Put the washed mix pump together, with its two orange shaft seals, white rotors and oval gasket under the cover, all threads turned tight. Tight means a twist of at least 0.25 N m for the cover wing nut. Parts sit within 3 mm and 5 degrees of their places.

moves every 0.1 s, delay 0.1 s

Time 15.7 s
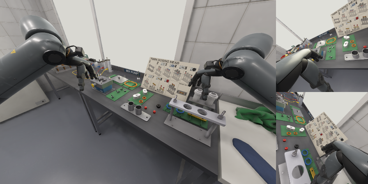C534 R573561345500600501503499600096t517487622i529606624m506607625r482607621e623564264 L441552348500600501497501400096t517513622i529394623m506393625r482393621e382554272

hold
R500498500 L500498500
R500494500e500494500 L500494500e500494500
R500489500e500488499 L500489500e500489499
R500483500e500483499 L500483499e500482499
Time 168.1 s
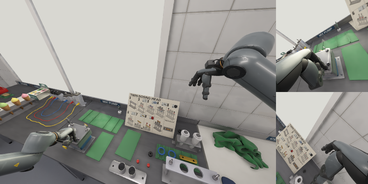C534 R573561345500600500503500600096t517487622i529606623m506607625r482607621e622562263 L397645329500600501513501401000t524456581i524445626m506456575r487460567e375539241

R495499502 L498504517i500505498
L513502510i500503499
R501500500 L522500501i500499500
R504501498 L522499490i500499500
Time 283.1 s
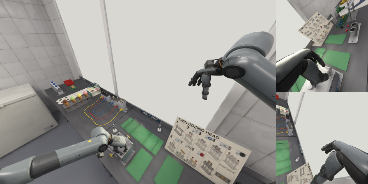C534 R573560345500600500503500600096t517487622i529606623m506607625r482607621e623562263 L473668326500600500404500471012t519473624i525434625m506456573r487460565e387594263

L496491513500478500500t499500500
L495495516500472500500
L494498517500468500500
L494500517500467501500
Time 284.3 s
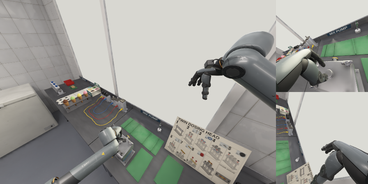C534 R573560345500600500503500600096t517487622i529606623m506607625r482607621e623562263 L465664346501600499508499400011t517473623i525434625m506456575r487460566e410621252

L495501514500467501500e533513514
L495501513500467501500e534509516
L496500514500467501500e535506518
L496501514500467501500e535503521
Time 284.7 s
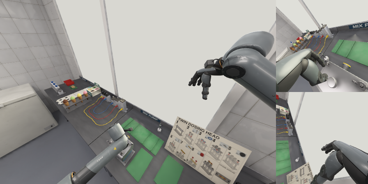C534 R573560345501600500503500600096t517487622i529606623m506607625r482607621e623562263 L463664352501600500549500413011t517473623i525434625m506456575r487460566e421624257

L496501513500467501500
L496502513500468501500
L496503513500468500500
L496505511500469500500
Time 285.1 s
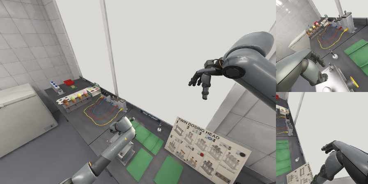C534 R573560345501600501503499600096t517487622i529606623m506607625r482607621e623562263 L461664358501600500585500447011t517473623i525434625m506456575r487460566e436625266

L497506510500472501500
L499509507500480501500
L500510504500488500500
L499506501
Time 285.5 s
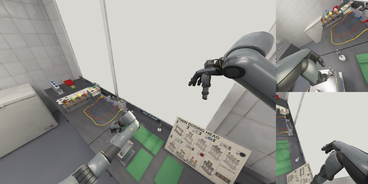C534 R573560345501600501503499600096t517487622i529606623m506607625r482607621e623562263 L460667362500600500599499484011t517473623i525434625m506456575r487460566e448621275

L499501500501499500500
hold
hold
L499506500500501500500t500497500i500504500
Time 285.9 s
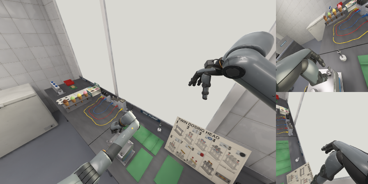C534 R573560345501600500503499600096t517487622i529606623m506607625r482607621e623562263 L460669362501600500599499489011t517473623i525434625m506456575r487460566e449620276

L499513500t500493499i499508498m500500499
L499515500t500499500i500502500m500500501
L500513500499501501500t500496499i499505499m500500499
L499509500499512501500t500495499i500505499m500500498r500500498e488504494
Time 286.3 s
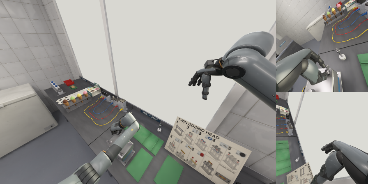C534 R573560345500600500503500600096t517487622i529606623m506607625r482607621e623562263 L459674362500600500599500488006t517470623i525439624m506456575r487460566e449620275

L498503500500526500500t500493498i499507498m500500497r500500497e472509486
L498501499500533499500t499501501i500497501m500500501r500500501e463508482
L498501500500534499500i500496501
L498501501500534499500
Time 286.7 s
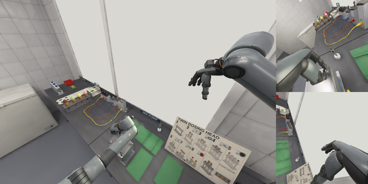C534 R573560345500600500503500600096t517487622i529606623m506607625r482607621e623562263 L459675363500600500591500458006t520470623i525439625m506456573r487460565e440623271

L499502501500535499500t493498499i500498500
L500502502500536500500e463497487
L501502503500535500500t485497499
L502501501500488500500t480496499
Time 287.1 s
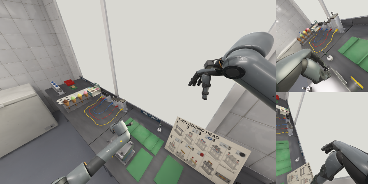C533 R573560345500600501503499600096t517487622i529606623m506607625r482607621e623562264 L458675363499600500562500421009t531472624i525437625m506456575r487460567e426623265

Lt474495499
Lt476494498
Lt479494497
Lt478494497i500501500
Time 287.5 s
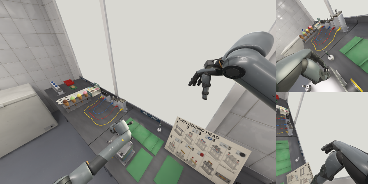C534 R573560345500600500503500600096t517487622i529606623m506607625r482607621e622562263 L457675362499600500572500431009t527472624i525436625m506456575r487460567e429624266

L499501502t487495498i499504499
Lt490491498i499508498m500500498r500500498
L500501501500500500500t490489497i499508497m500500497r500500497
R501501501 L501500500500487499500t490492498i500505498m500500498r500500498
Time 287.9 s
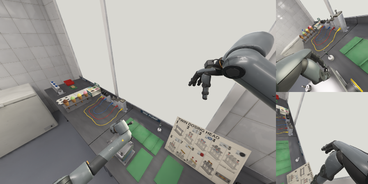C534 R573560345501600501503499600096t517487622i529606623m506607625r482607621e623562263 L458675363500600500572500431009t527472624i525438625m506456574r487460566e431624266

L501500500501474499500t490498499i500500499m500500501r500500501
R499500501 L500497500501469500500t491501500i500497501m500500503r500500502e523493518
L500492500500469501500t494502500i500496501r500500502e519489522
L499487499500473501500t494502500e518490519
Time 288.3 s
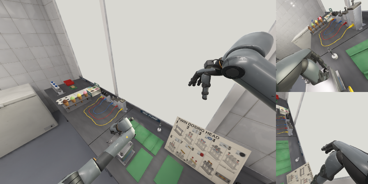C534 R573561345500600500503500600096t517487622i529606623m506607625r482607621e623562263 L459675362501600501591499457009t521472624i525437624m506456574r487460566e438623270

L500485499500481500500
L500485499500495500500
L501487500500508500500t501499500
L499491499500518500500
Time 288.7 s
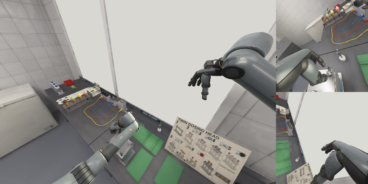C534 R573561345500600500503500600096t517487622i529606623m506607625r482607621e623562263 L459669362501600501599500484012t515474624i525434625m506456575r487460567e444620276

L498494498500524500500
L495498495499529500500
R500499499 L493500492499533500500
L491500490500534499500
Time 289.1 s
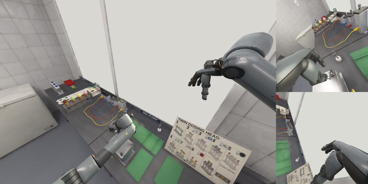C534 R573561345500600500503500600096t517487622i529606623m506607625r482607621e623562263 L458666361500600500588500452011t516473624i525434625m506456575r487460567e434622270

L491500490500534499500
L491500491500534499500
L491501491500534499500
L492501491500534499500
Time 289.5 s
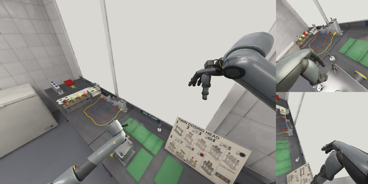C534 R573560345500600500503500600096t517487622i529606623m506607625r482607621e623562263 L454666357500600500553500415011t516473624i525434625m506456575r487460567e417622259

L492501491500534499500
L491500491500534499500
L491500490500534499500e463472494
L491501490499534500500
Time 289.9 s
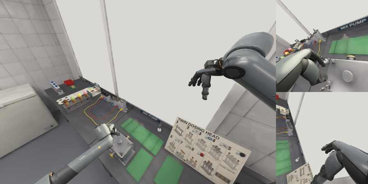C534 R573560345500600500503500600096t517487622i529606623m506607625r482607621e623562263 L451667353501600500504500400011t516473624i525434625m506456575r487460567e402615252

L490501491499533500500
L491502492500532499500
L491503492500529499500
L492505493499522499500
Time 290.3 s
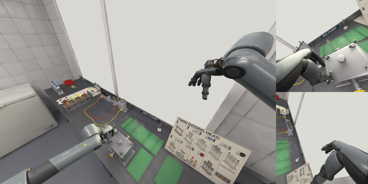C534 R573560345500600501503499600096t517487622i529606623m506607625r482607621e623562263 L447667349500600500456500410011t516473624i525434625m506456575r487460567e388601253

L494506494499514499500
L497505497500507500500
L499501500500502500500
L500500500
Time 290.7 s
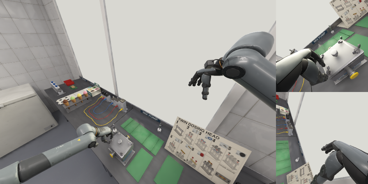C534 R573560345500600500503500600096t517487622i529606623m506607625r482607621e623562263 L445670346500600500436500423011t516473624i525434625m506456575r487460567e384593256

R500500500
hold
Lt501499500i500502500
Lt501497499i500503499
L500500500500502500500t501489497i499510497m500500498r500500498
L501501499500497500500t500496499i500504499m500500499r500501500
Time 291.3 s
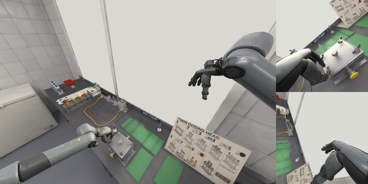C534 R573560345500600500503500600096t517487622i529606623m506607625r482607621e623562263 L445670346500600500436500423010t517472624i525436625m506456575r487460567e384593256

L501501499500489500500t500492498i499508498m500500498r500500498
L501501499500486500500t501487496i499513495m500500497r500500497
L500500499500489501500t499504502i500496502m500500501r500500501
L500501499500491501500
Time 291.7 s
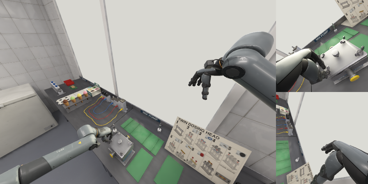C534 R573560345500600500503500600096t517487622i529606623m506607625r482607621e623562263 L445670346501600499445500416000t517461621i524447622m506456573r487460564e385596253

L500501499500491500500
L500501500500492500500t500504501
L500501500500492500500i500499500
L500502500500493500500
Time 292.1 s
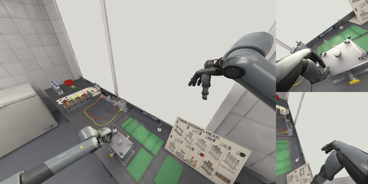C534 R573560345500600500503500600096t517487622i529606623m506607625r482607621e623562263 L445670346500600499457499410005t516469624i525438625m506456575r487460567e387601250

L500505499500496501500
L500508500501498501500
L500512500
L501511500500509500500
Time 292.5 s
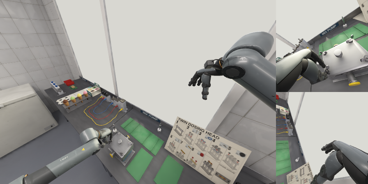C534 R573560345500600500503499600096t517487622i529606623m506607625r482607621e623562263 L445672346500600500463500407006t516469624i525438625m506456575r487460567e389604248

L501505500499524500500
L500501501499532499500
L500500501500534499500
L500500500500535500500t499499499
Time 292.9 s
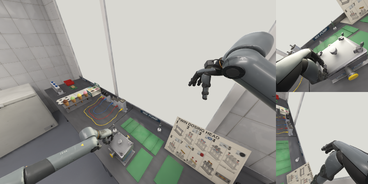C534 R573560345500600501503499600096t517487622i529606623m506607625r482607621e623562263 L446675346500600499438499421008t518470624i525436625m506456575r487460567e386596256

L501500499499536500500i500503499
L502501498499536499500t494497499i500505499
L502500497499536499500t490497499i499506499
L502500496499532499500t490498499i500505499
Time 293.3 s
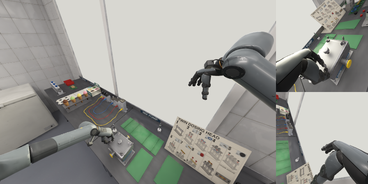C534 R573561345500600500503500600096t517487622i529606623m506607625r482607621e623562263 L445675347499600500406499466011t526472624i525434626m506456575r487460567e388588270

L499500499500488500500t491494499i499508498r500500499
Lt492490497i499512496m500500497r500500497
Lt494488497i499512496
Lm500500497r500500497
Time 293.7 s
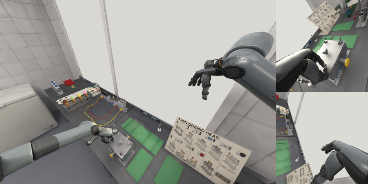C534 R573560345500600500503500600096t517487622i529606623m506607625r482607621e623562263 L445675347499600500408499462008t521470624i525436625m506456574r487460565e386587269

Lm500500497r500500497
L499499501500495500500t498495499i499506499m500500499r500500499
L498499500500481500500t500499500i500500501m500500501r500500501
L498498500501470500500t500501500i500498500m500500502r500500502
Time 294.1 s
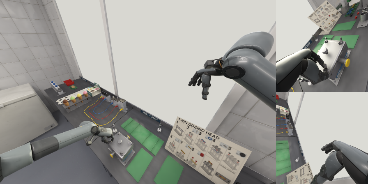C534 R573560345500600500503500600096t517487622i529606623m506607625r482607621e623562263 L445675346499600500409499459007t522470624i525437625m506456570r487460562e386587268

L499495499501467500500t500502500i501496500
L501492499501468500500t500503500
L502488499501470500500t498508500i501493500m500500502r500500502
L501485499501475500500t497513500i501489500
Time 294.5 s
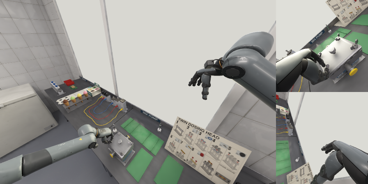C534 R573560345501600500503500600096t517487622i529606623m506607625r482607621e623562263 L445673346499600500441499419011t522472624i525433625m506456572r487460564e385593256

L501482499501485500500t496517500i501485500m500500502r500500502
L503479497500493500500t497516500i501486500
L508477493500494500500m500500501
L515475487500492500500
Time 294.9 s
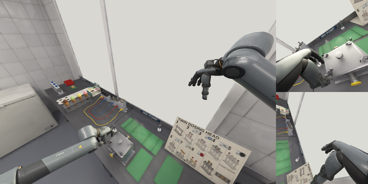C534 R573560345500600500503500600096t517487622i529606623m506607625r482607621e623562263 L446664345500600500459500409038t518490624i527417626m506456574r487460566e384594252

L524476479500489500500
L530476474500487500500
L532475472500487500500
L530474474500488500500
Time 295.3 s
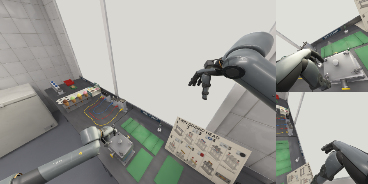C534 R573560345501600500503500600096t517487622i529606623m506607625r482607621e623562263 L455655337500600500472500404042t517493624i527414625m506456575r487460566e385598248

L524474480500490501500
L518477486499492501500
L513484491499495500500
L508491495
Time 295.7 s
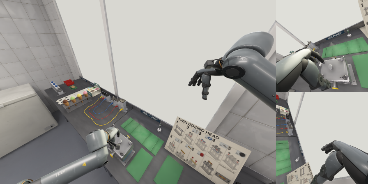C534 R573560345500600500503500600096t517487622i529606623m506607625r482607621e623562263 L466643328500600500489500401042t517493624i527414625m506456575r487460566e391605249

L504496498
hold
hold
L502507499500504500500t500499500
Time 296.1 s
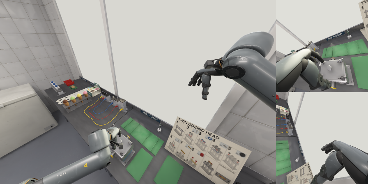C534 R573560345500600500503500600096t517487622i529606623m506607625r482607621e623562263 L467642327500600500490500401042t517493624i527414625m506456575r487460566e391606250

L504514499500509500500t500493500i500505500
L504519498500516500500t500489500i499510500
L505521498500523500500i499510500
L505524498500527499500t500492500i499511500
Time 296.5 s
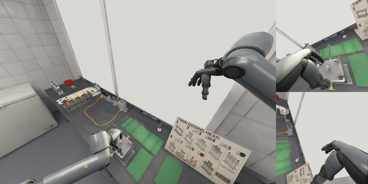C534 R573560345500600500503500600096t517487622i529606623m506607625r482607621e623562263 L469647327500600500477500403034t517488624i527419625m506456575r487460566e390604249

L505525498500529499500t500493500i499513500
L504526498500529499500t500492500
L504525498500529499500t499490499i499508499
L504524499500528499500t500497499i500507498
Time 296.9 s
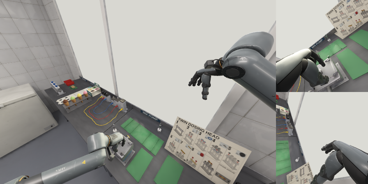C534 R573560345500600501503499600096t517487622i529606623m506607625r482607621e623562263 L471658326500600500439500421017t517478624i525434626m506456575r487460566e386598251

L503522499500524500500t501488497i499516495m500500498r500499498
L501518500500517500500t500498500i500499500m500500501r500500501
L500514500499511500500m500500501r500500501
L500508499t500501500i500497501m500500501
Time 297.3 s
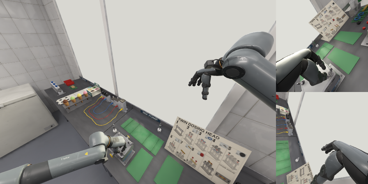C534 R573560345501600500503500600096t517487622i529606623m506607625r482607621e623562263 L472668325500600500415500448003t517469622i524443623m506456575r487460566e385592260

L500503499500501499500t501489497i499512496m500500497r500500498
Lt500499500i500500501m500500499r500499500
L500499500500500500500t501493499i500504499m500500499r500500499
Lt499505502i501491502m500500502r500500501
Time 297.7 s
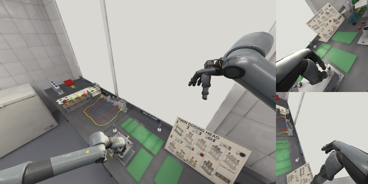C534 R573560345500600500503500600096t517487622i529606623m506607625r482607621e623562263 L472669325500600500413500450000t518464621i524446622m506456573r487460566e385592260

hold
hold
Li500498501
hold
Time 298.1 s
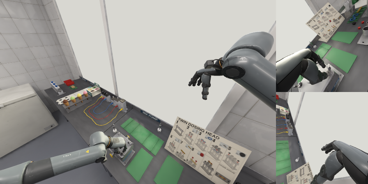C534 R573560345500600500503500600096t517487622i529606623m506607625r482607621e623562263 L473669325500600500413500450005t517468623i525438624m506456575r487460566e385592260

Lt500501500
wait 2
L501506500500501500500
L501513499
L500515499
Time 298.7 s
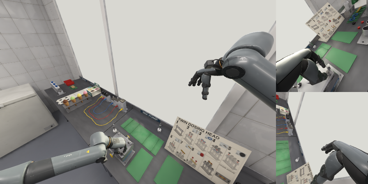C534 R573560345500600500503500600096t517487622i529606623m506607625r482607621e623562263 L473671325500600500413500451006t517469623i525438625m506456575r487460566e386593261

L500513499500501500500
L500508500500513500500
L501502501500527500500
L500500502500534500500
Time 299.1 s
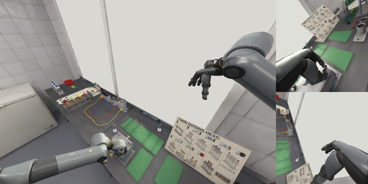C534 R573560345501600501503499600096t517487622i529606623m506607625r482607621e623562264 L473675325500600500407500463007t517470623i525437625m506456575r487460566e387593263

L501500501499535500500
L501499500499536500500
L502499499499537499500t495498500i500504499
L501500497499536499500t493497500
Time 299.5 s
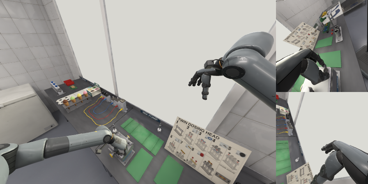C534 R573561345500600500503500600096t517487622i529606623m506607625r482607621e623562263 L473675325500600500402500519011t525472624i525434626m506456575r487460566e393586279

L501500497500535500500i499506498
L500500497499528500500t489496499
L499499499500490500500t487495499i500507498
Lt485494498i499507498
